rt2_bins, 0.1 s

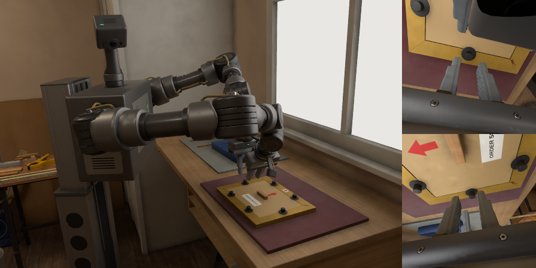R 509 -2 84, -23 49 -84, -90 -44 -1, 26. L 482 52 84, 0 0 -100, -90 -43 0, 26. Base. Camera 414 -1068 556, -7 96 -28, 100 6 -5

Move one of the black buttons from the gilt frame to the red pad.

0 128 128 126 128 128 128 194 128 128 126 128 128 128 194 128 128 128
